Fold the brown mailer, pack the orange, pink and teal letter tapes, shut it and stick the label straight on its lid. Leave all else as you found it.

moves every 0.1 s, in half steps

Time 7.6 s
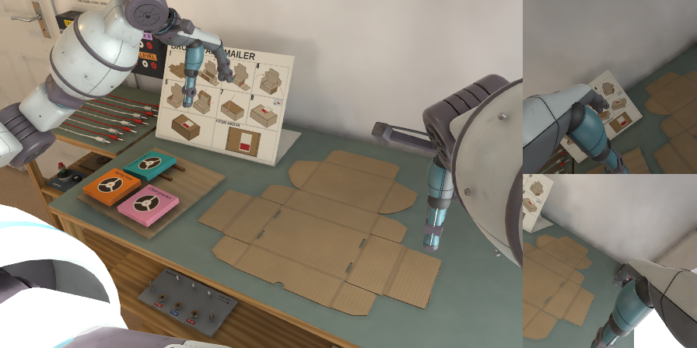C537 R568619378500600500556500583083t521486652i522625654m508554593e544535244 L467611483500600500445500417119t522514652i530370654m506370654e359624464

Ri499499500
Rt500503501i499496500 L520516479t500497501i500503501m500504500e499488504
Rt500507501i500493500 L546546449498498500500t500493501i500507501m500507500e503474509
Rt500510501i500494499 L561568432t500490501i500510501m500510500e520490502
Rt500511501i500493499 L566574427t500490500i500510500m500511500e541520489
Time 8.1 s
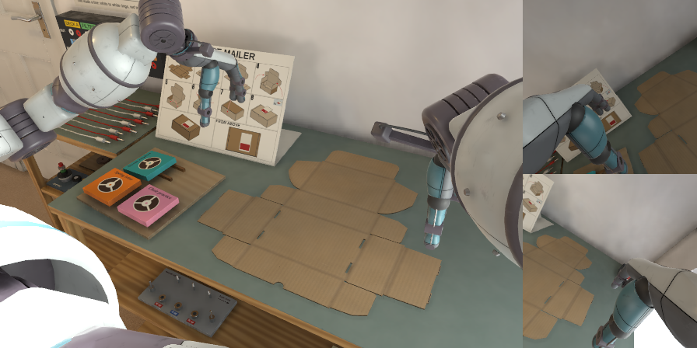C537 R568619378501600500556500583069t522495653i521615655m508554593e545535244 L476621472499600500446499416105t522505653i530380655m506379654e361621465

Rt500510500i500493499 L569574423500500500500t500490500i500509500m500511500e556538482
Rt500510500i500491500 L567572425500498500500t500490500i500510500m500511500e561542477
Rt500511500i500490496 L567572425t500489500i500510500m500510500e560542474
Rt500509498i501490490 L567572425t500489500i500510500m500510500
Rt500510492i502490485 L565574424t500497500i500501500m500501500
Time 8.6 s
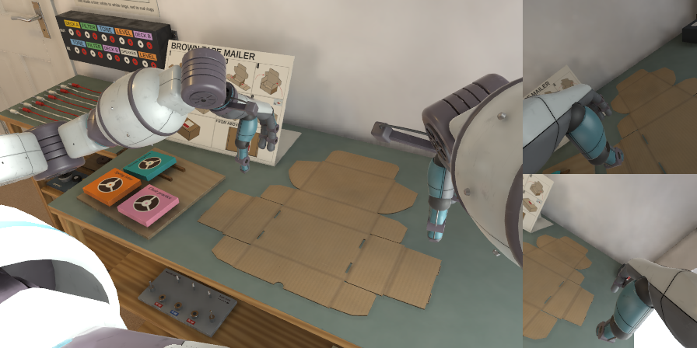C537 R568619378501600500556500583044t522512652i522598647m508554593e544535244 L494641451499600499446499416073t522489653i530395655m506395654e377632459

Rt502510486i503491485 L566572427500498498500t500487500i500507500m500504500
Rt502510482i502491491 L561568432t500499500i500502500e555534465
Rt502507487i502491496 L551558440t500498500i500504500m500505500e548526470
Rt500508494i500497499 L539542454500500500500t500494499i500505499e537520476
Rt500509499i500497500 L526528470t501483498i500511499m500505499e524514482
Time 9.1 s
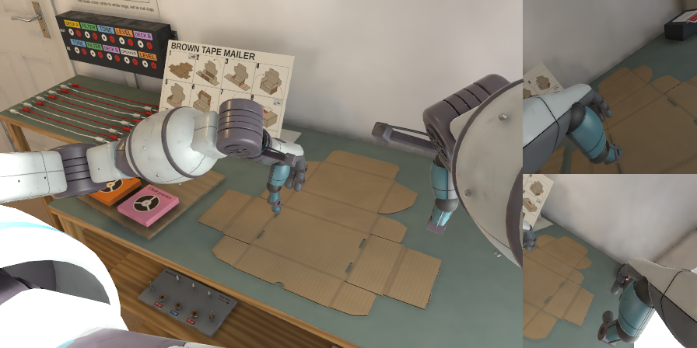C537 R568619378501600500556500583025t524525634i525586635m508554593e544535244 L508656436499600499447499415063t522483653i530400655m506399654e391640450

Rt500500501i500498499 L515514484t500501500i500499500m500501500
Rt500503500i501492497m500500497 L505508493m500499500
Rt500497499i500498500m500500501 L503504496
Rt500501499m500500501
Rt500504500 Lt500502500
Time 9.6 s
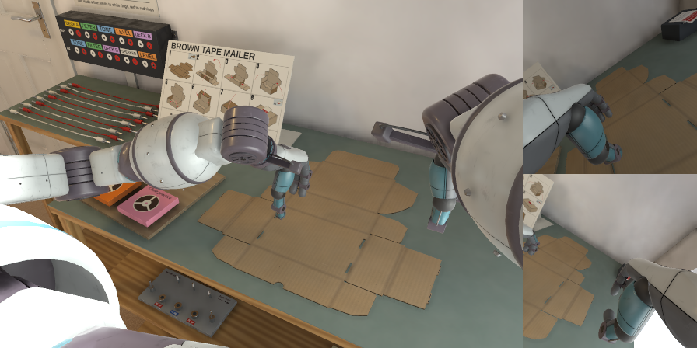C537 R568619378501600500556500583020t524529633i526583635m508554593e544535244 L510658434500600499447499415064t522484653i530399655m506399654e393641448

Rt501506498i501495498m500500498
Rt500501500i500501500m500500501
Rt500501500i500501501m500500501
R504500499m500500501
R511500496i500501500e501510494
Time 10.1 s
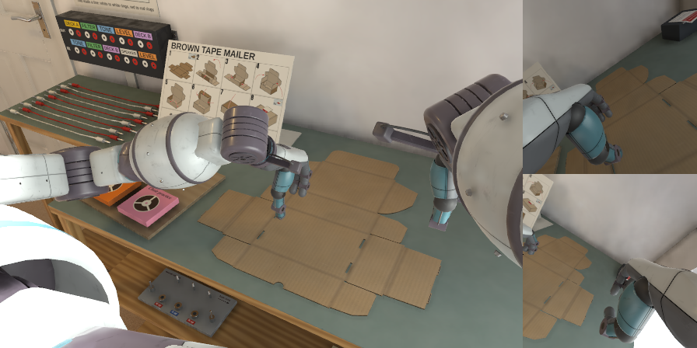C537 R568619377501600500556500583015t524533633i526583635m508554593e545535244 L510658434500600499447499415065t522485653i530399655m506399654e393641448

R518498491498498498500e502518490
R525500488e502524486
R529500485e503530484
R536502482498498500500e504536480
R538504479496496497500e506544481
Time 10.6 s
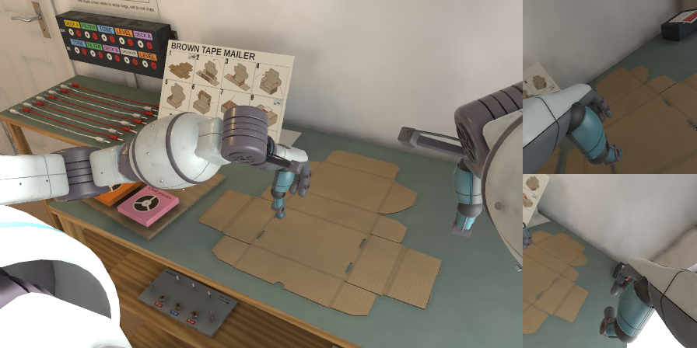C537 R575619374501600499555500584016t524533633i526584635m508554593e545543240 L510658434500600499447499415065t522485653i530399655m506399654e393642448

R543506477496496497500e506550479
R545510476498494500500e506556481
R545514476498492500500e505560483
R543518477496490501500e507566485
R543522477496488501500e508576489
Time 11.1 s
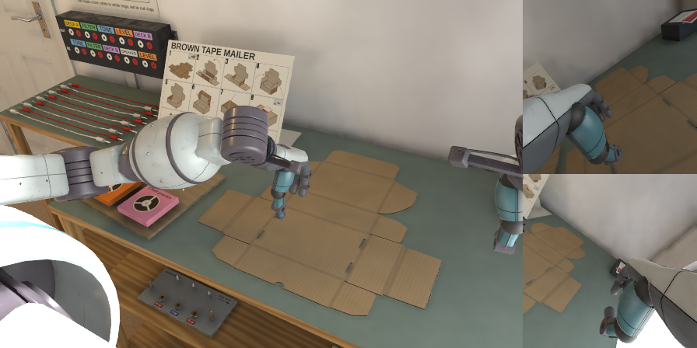C537 R588623367501600496548503588016t524533633i526584635m508554593e547559235 L510658434500600499447499415065t522485653i530399655m506399654e393642448

R540528481496486501500e509578496
R535532486497484504500e508582499
R530538491497482504500
R527542499497478504500e511590516
R521542506499474504500
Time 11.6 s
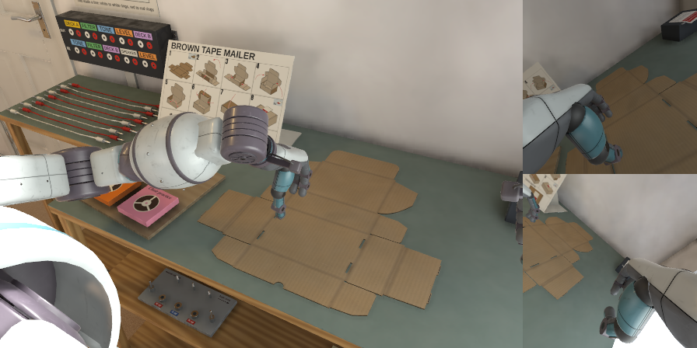C537 R596632364499600494531506595016t524533633i526584635m508554593e549581236 L510657434500600500447499415065t522485653i530399655m506399654e393642449

R513544517501470504500
R506548523501468504500e512592545
R502546535503466505500e511586551
R496542544505464505500e512578559
R488540553506462503500e510576567
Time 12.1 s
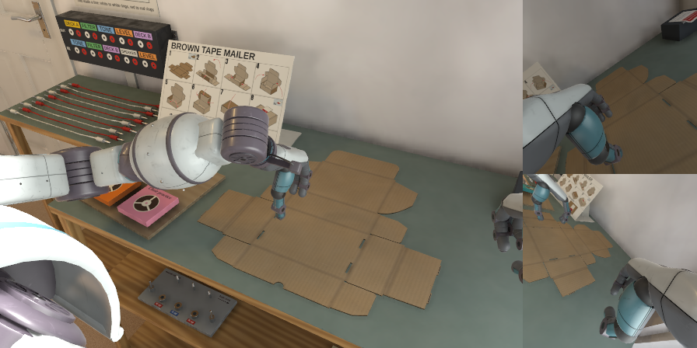C537 R597645373495600497499503600016t524533633i526584635m508554593e552604248 L510658434500600500447499415065t522485653i530399655m506399654e393642448

R485534560508460501500e509568573
R480530565510460502500e508560577
R475524571512458500500e508554581
R472520574512458500500e505546582
R468514576514460499500e505540582
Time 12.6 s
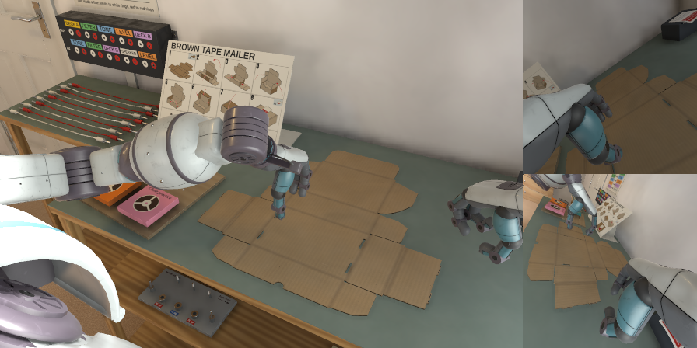C537 R591652391494600506461492592016t524533633i526584635m508554593e554620269 L510658434500600500447499415065t522485653i530399655m506399654e393641448

R466508577514462499500e502532580
R464504575514462499500e502526580
R464498573515464497500e500520577
R465498569515468497500e499516573
R466494565514470499500e498510567
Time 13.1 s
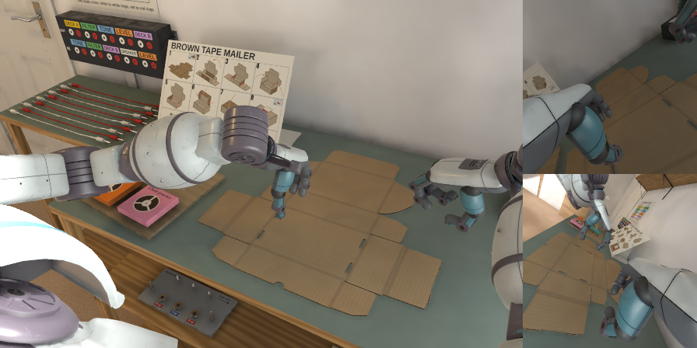C537 R581652412492598518433482572016t524533633i526584635m508554593e554627290 L510658434500600500447499415065t522485653i530399655m506399654e393641448

R467492557513472498500e497508560
R470492552513476498500e496506554
R474490544511480498500e496502546
R477490537509482497500e497500538
R481494527507486497500e497502530
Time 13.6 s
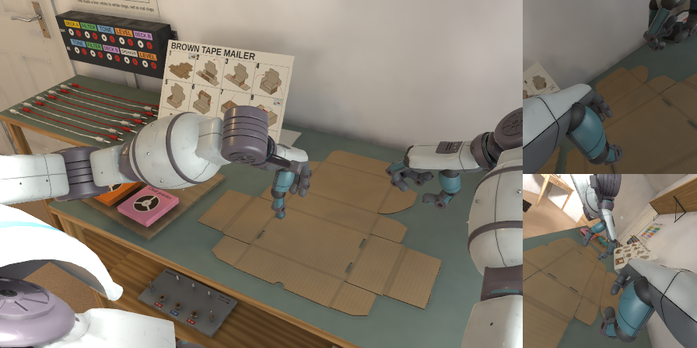C537 R574650424490596525419477554016t524533633i526584635m508554593e554628304 L510658434500600499447499415065t522485653i530399655m506399654e393642448

R486494520506490499500e498500520
R494496511
R497500504502498500500
R500500502
hold
hold
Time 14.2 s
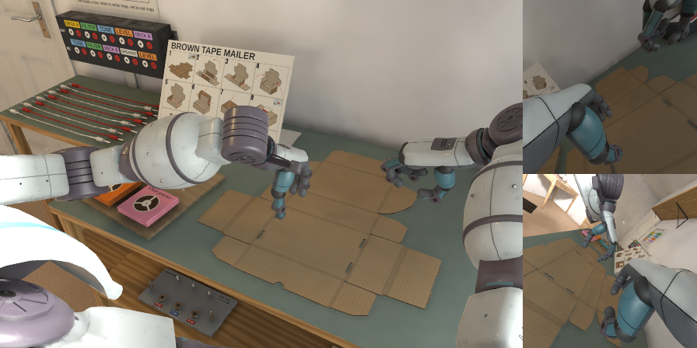C537 R572649426489595528417476551016t524533633i526584635m508554593e553628307 L510658434500600499447499415065t522485653i530399655m506399654e393642448

R500546500 L496540499
R498592500 L492578497
R498612502498500500500 L492584497e470534488
R499596504 L496560499e479518494
R498574502 L498544500
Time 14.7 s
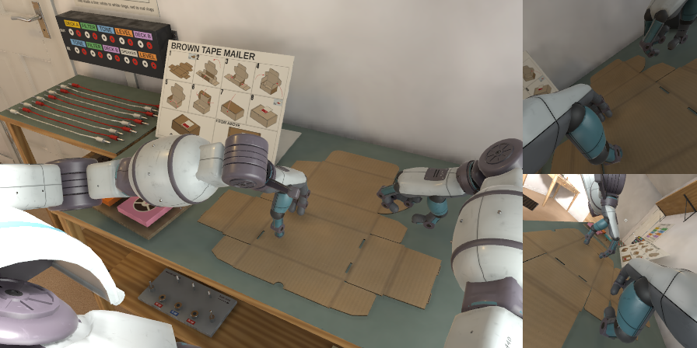C537 R572669427489596527417476551016t524533633i526584635m508554593e550635307 L509673433499600499447499415065t522485653i530399655m506399654e388648446

R496556499 L498536500
R500538500500502498500 L500522500
R500532502 L498524500
R500524502
R502514502
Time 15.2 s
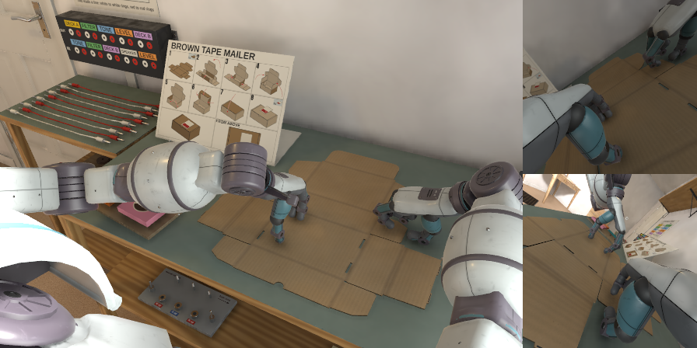C537 R571679427490596527418476552015t524533633i526584635m508554593e547639307 L508675433501600500447500415065t522485653i529399655m506399654e387649445

Li501500500
hold
Rt501498501 Lm500501501
Lt499501501
R499510504t501498502 Lm499501501
R493508507 L500522500
R486508512t501498502
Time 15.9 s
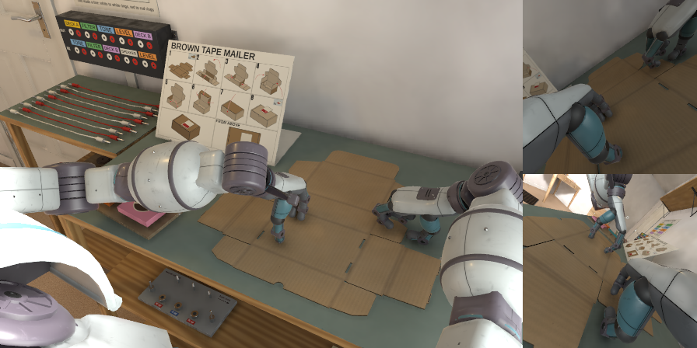C537 R570679427490596527418477552015t524533633i526584635m508554593e547639307 L509675433500600499447499415064t521484654i530399654m505399654e387649445

R481510513 L498520500
R479510513 Lt500501500
R484510511e498502500
Lm501500501
Lm501499501
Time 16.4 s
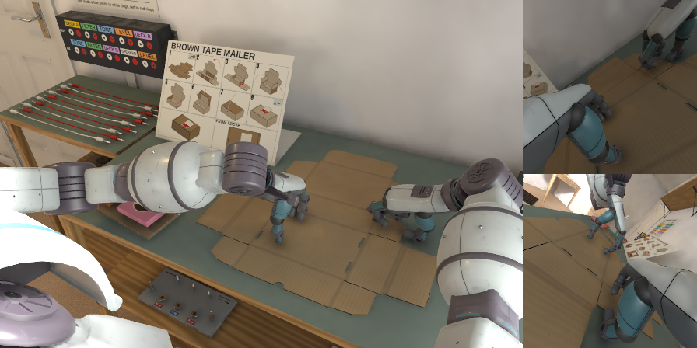C537 R568678428491596527418478552018t524530634i526584635m508554593e548639307 L508675433500600500447500415065t521485653i530399654m505400654e387649445

Rt501502500 Li499500501
R491512506501500504500 Lt501501500
R493506507505500507500
R493498507506500511500t502504499 Lm501498501
R495492507508500514500t502505498 Lt502501500
R495488505508498514500t502506497 Lt502500500
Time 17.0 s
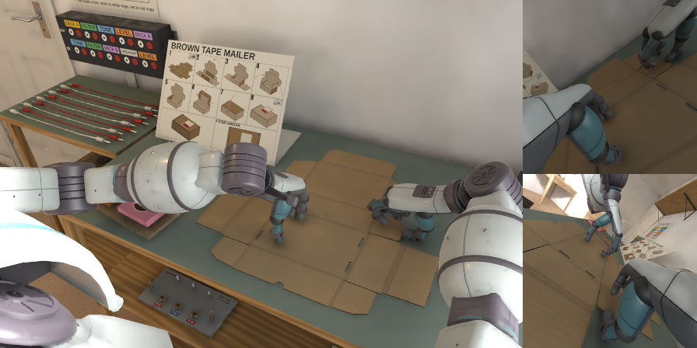C537 R568677429485594530419471551020t524529635i526584635m508554593e547640307 L508675433501600500447500415065t520486653i529400655m506400655e386649445

R495482505509498516500t502507497 Lt502500500i500499499
R493480505511500516500t502508497
R493480507511500518500t502508497 Lt503499500m500497500
R491478506511500520500t502508497
R481470513507500518500t503508498
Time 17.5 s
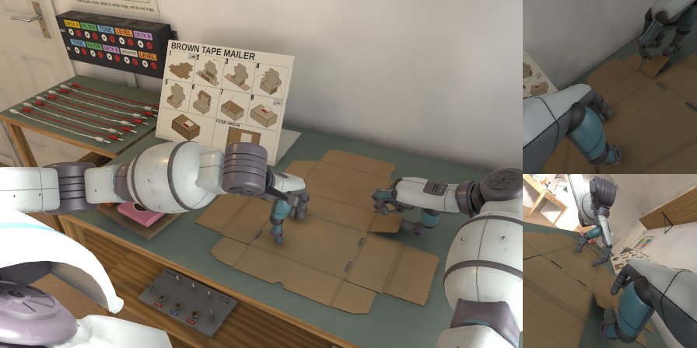C537 R567670429472588538424455547017t523532632i526584635m508554593e546642308 L508675433500600500447500415066t521486653i529399654m506400654e387649445

R472468519500498510500 Li501500500
R456472531487494504500
R442482540474490497500e506476544 Lt503498501i501501501
R433502547465490492500t502500502e506470558 Lm500497501
R431522546461490489500t502496504e500474565
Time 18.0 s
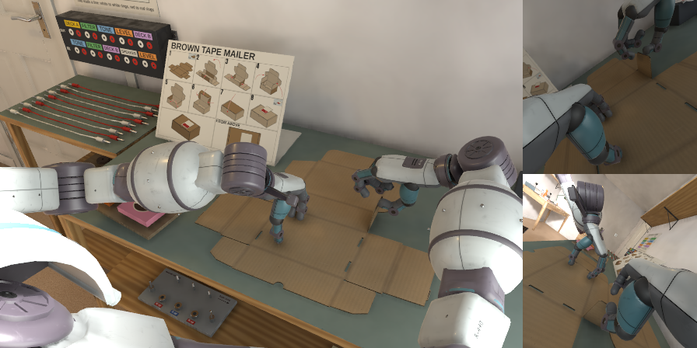C537 R555663436469592523422462550007t525541629i526584635m508554593e547637317 L508675433500600500447500415066t521485653i530399655m506399654e387649445

R438536542465490492500t501493505
R449538537470492495500t500494503 Lm500498501
R462538530478494500500t499495502 Lt503498500
R474536520485496505500
R486528512491498504500t498498501
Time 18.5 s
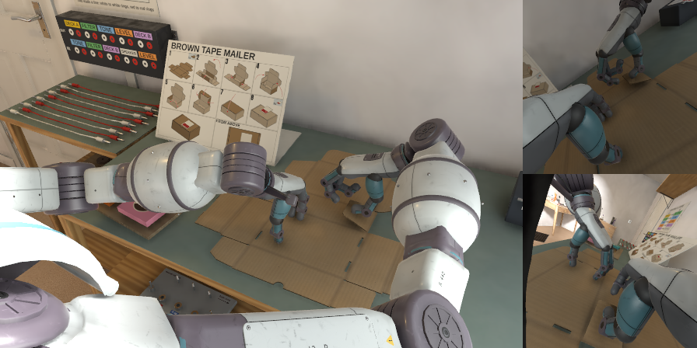C537 R542673443471596497418476552017t526532634i526584635m508554593e543636333 L508675433500600500447500415066t521485653i530399655m506399655e387649445

R490520508495498503500t498499500
hold
R499506504t499501499 Li500501500
R502506502
Lt503497500m500499501
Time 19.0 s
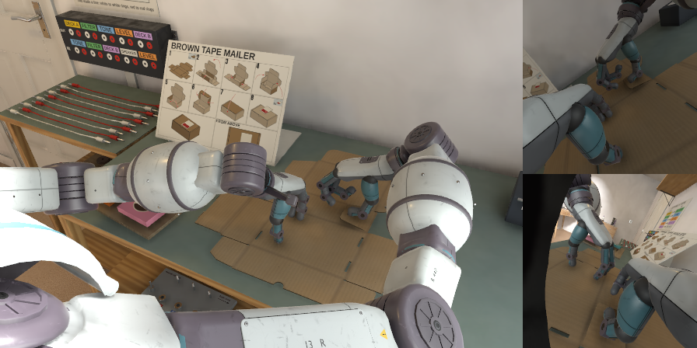C537 R540675444470595495418476551017t524532634i526584635m508554593e542636335 L508675433500600500447500415066t521485653i530399655m506399655e387649445

hold
hold
Rt500501499 Li500501499
Lm499499501
R504506503
Lt504496500i500499501
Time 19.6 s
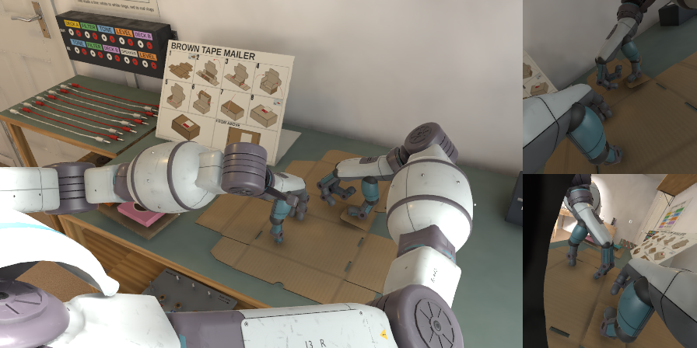C537 R541676444470595495418476551015t524533633i526584635m508554593e542636335 L508675433500600500447500415065t521485653i530401654m506399655e387649445

R504504503
Rt500500501
hold
R504502501t500501501i500499501 Lm500499500
R513492496498500502500t500504500i500496500
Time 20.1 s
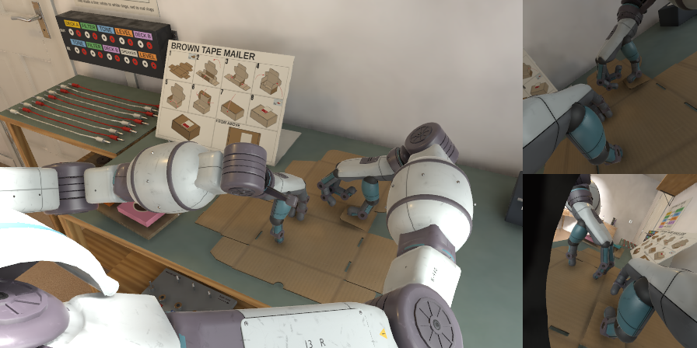C537 R541676444470595495418476551015t524534633i526583635m508554593e542636335 L508675433500600500447500415065t522485653i530400655m505399655e387649445

R524480490495500503500t500504500i500495500 Li500499499
R531474487496500501500t500503500i500495500
R531478487494498499500t500502500i501495500 Lm501500501
R529488487493498495500i501495500 Lt502497500
R526498489492500490500t500502500i501495500
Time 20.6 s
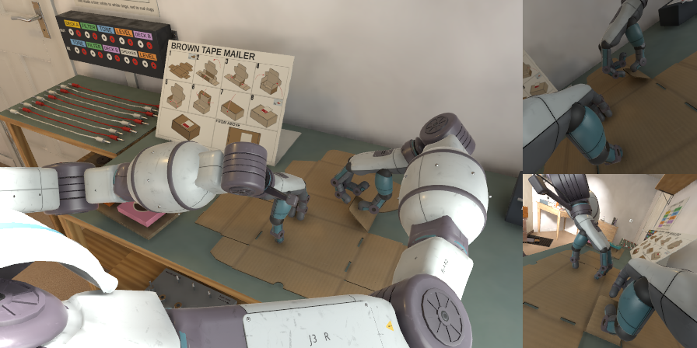C537 R548670440470595491417479552006t524538633i527576635m508554593e544632336 L508675433500600500447500415065t522485653i530399654m506399654e387649445

R526500489492500488500t500502500i500495500
R528500489492500486500t500503500i500495500
R529504487490500486500t500504500i500499500 Lm500500501
R529510487490500488500t500504500i500501500 Lt501497501i500500501
R529514487490500488500t500504500 Lm500501501
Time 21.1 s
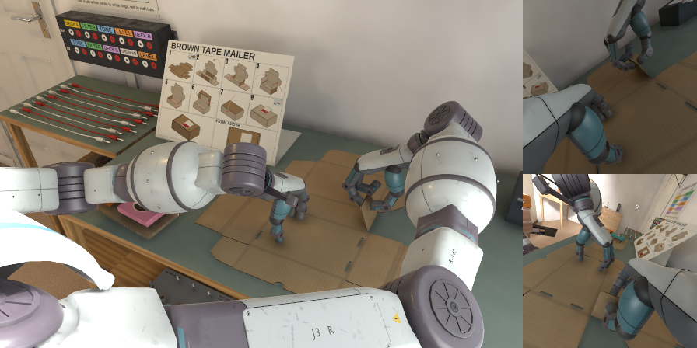C537 R555668437482597484415493553000t524543633i527573636m508554591e546627335 L508675433500600500447500415065t522484653i530399654m506398654e387649445

R529516487490500488500t500504500e509482497
R520518491491500492500t500504500 Lt500499500i500501500
R511520498t500504500 Lm500502501
Rt500504500 L502520500
Rt500504500 Lt500499500
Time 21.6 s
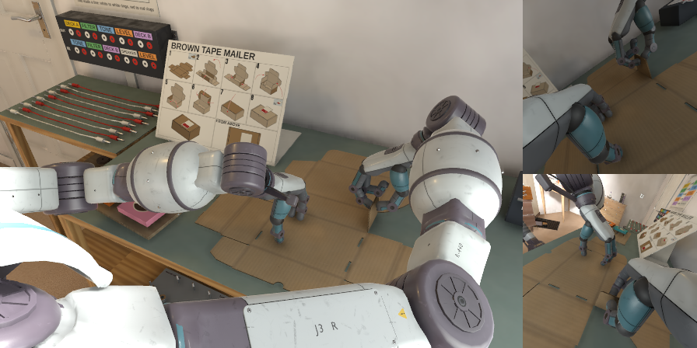C537 R558668435488597481415500553000t524549633i527573636m509554589e548624335 L508675433500600500447500415064t522484654i530399655m506398655e387649445

Rt500501498i500496498
Rt501506495i502490495m500501501 Lm500502500
Rt502512492i503485492m500501497
Rt502513492i503485491m500500497
Rt502513493i503485492m500500496 Lt499500500m500503500
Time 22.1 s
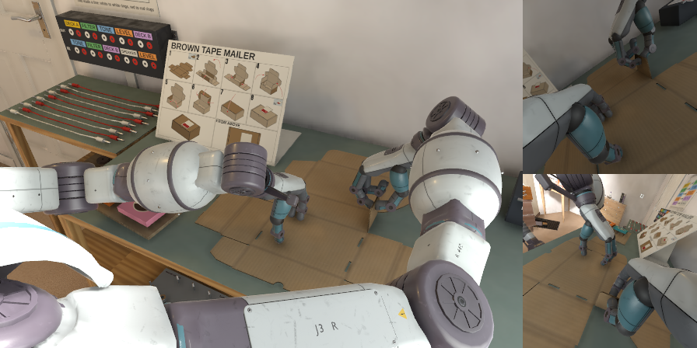C537 R558668435488597481415500553000t525551631i527570634m509555586e548625335 L508675433500600500447500415065t522484653i530399655m506399655e387649445

R504516501498502500500
R497510491514502490500m500500496
R490504478535500478500m500500497
R482500464546500472500 Li500499500
R479500460550500470500m500501498 Li500498500m501501501
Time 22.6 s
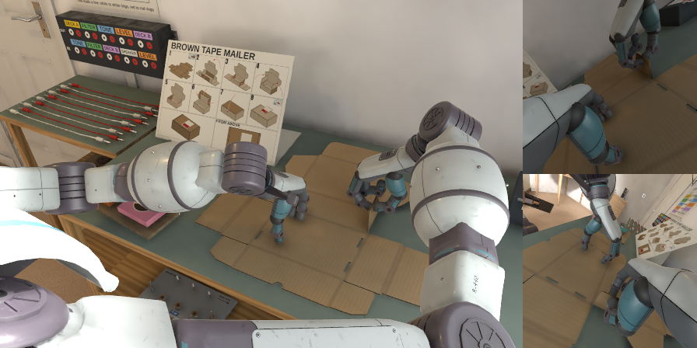C537 R557667432502600501416501554000t525551631i529570634m509554580e551629317 L508675433500600499447500415065t520486653i530401655m506400654e387649445

R477504461550498470500 Li500497500
R476508463550498470500e500518356 Lt502497500
R476514463552498471500e493512357 Li500497500
R478522464552498471500 Lt503495499m500499500
R480530466550498470500 Li500498500
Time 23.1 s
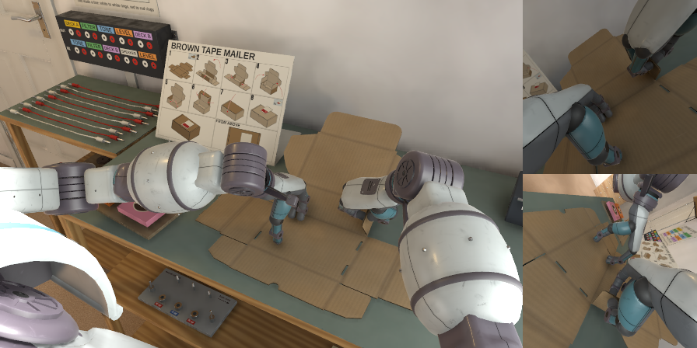C537 R553666425530584545416501554000t524551631i529570635m509555579e551633280 L508675433500600500447500415066t520487653i530399654m507401654e387649445

R481534470546498472500 Lt503495500m499499501
R484538475541498475500 Lt503495500m499499501
R487542481539498477500
R492542486534498480500 Lm499499501
R494538489528498483500 Lt503496501i500500501
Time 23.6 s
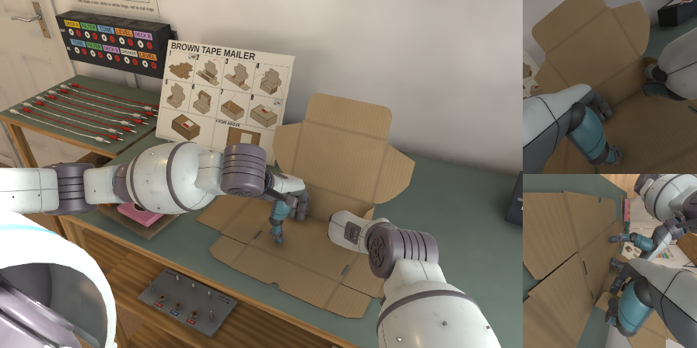C537 R549669420545554571416499554000t523551631i529570634m509555579e544635257 L508675433500600500447500415065t521485653i530398654m506400654e387649445

R499530494519500487500 Lt503496501i500501501m499499501
R500526498512500490500
R504522503507500493500 Li500501500m499498501
R503520505 Lt503497500
Lt503497500
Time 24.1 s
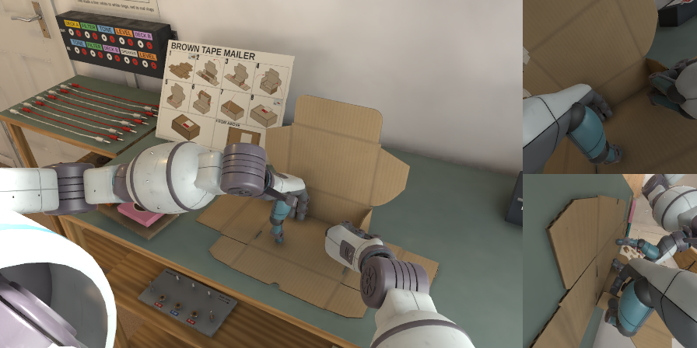C537 R548671418549541577416500554000t523551631i529570634m509555579e542636252 L508675433501600500447500415064t521484653i530398655m506400655e387649445

Li500502499
hold
Lt503498500m499498500
Rt503512494i501487493
Rt501505498i500494498 Li500499500
Rt501500500i501500500
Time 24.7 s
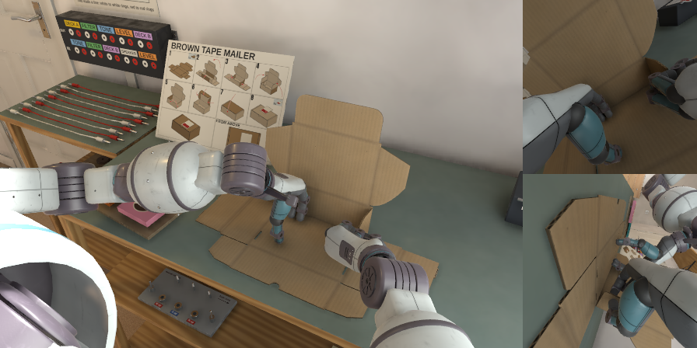C537 R548671418549541577416500554000t522551631i527570634m509555579e542636252 L508675433500600499447500415064t521484653i530400654m505399654e387649445

Rt501499500i501501500
Rt501499500 Li500499501
Rt500499500i500501500 Lt503498501
Rt501496500i500503500m500499503
Rt501491501i499507500m500500507 Li500497500m500497501
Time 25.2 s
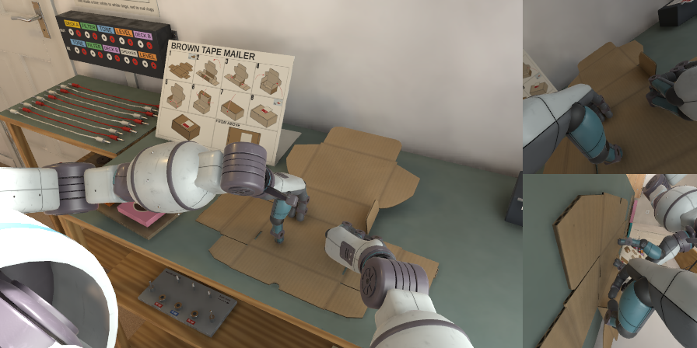C537 R548672419549542577416500554000t523547632i528573635m509554581e542636253 L508675433500600499447500415064t522484654i530401655m505399654e387649445

Rt501488502i498510501m500500507 Lt503498500i500497500
Rt501487503i498510500m500500508 Li500496500m501498501
Ri498506500m500500507
Rt500495500m500500505
Li500497500
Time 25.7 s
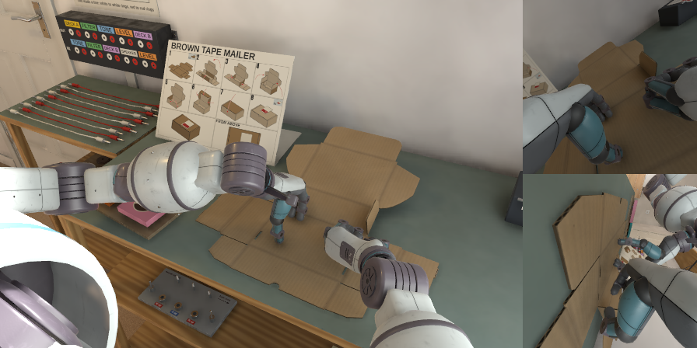C537 R548672419549542577416500554016t524533634i526584635m509555592e542636253 L508675433500600499447500415065t522485653i530400655m506399654e387649445

R495498493490498508500m500500501 Lt502498500
R486490485480498519500
R483484481473498524500
R481486480471498525500
R485486479471498525500
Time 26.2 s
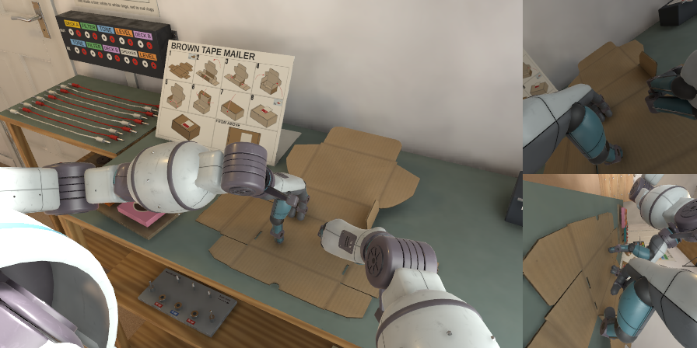C537 R544670413539563567415496553016t524533633i526584635m509554592e545630253 L508675433500600500447500415065t522485653i530398654m506399654e387649445

R484488479471498527500 Lt501498500
R489492472469496527500 Li499499501
R495496460468496529500
R506506442470496533500
R517514426469494537500 Li500499500
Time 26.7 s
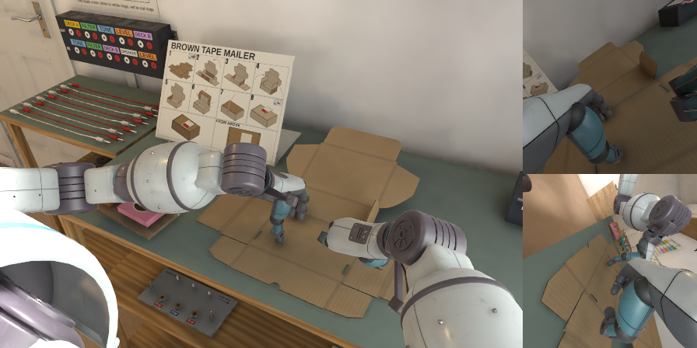C537 R541669400517587547416488553016t524533633i526584635m509554592e548623254 L508675433501600500447500415065t522485653i529399655m506399655e387649445

R526522415471492537500
R526526415473492536500
R520532433479494529500
R514534458484496520500 Lm501499501
R508538481490498510500
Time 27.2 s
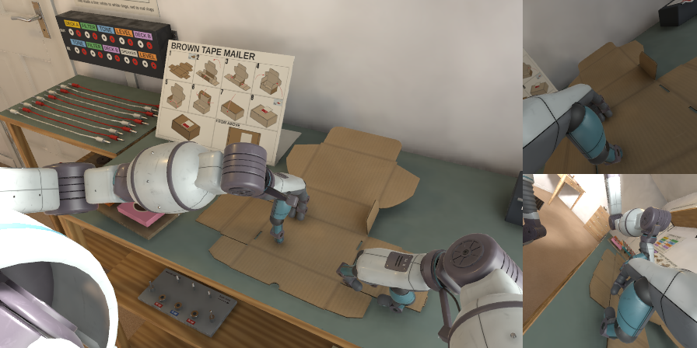C537 R545676382492595531418476552016t524533633i526584635m509554592e548619248 L508675433501600500447500415065t522485653i530399655m506399655e387649445

R503536496e499510506
R502526502 Li500500499m500499501
R502518502
Lt501498500
hold
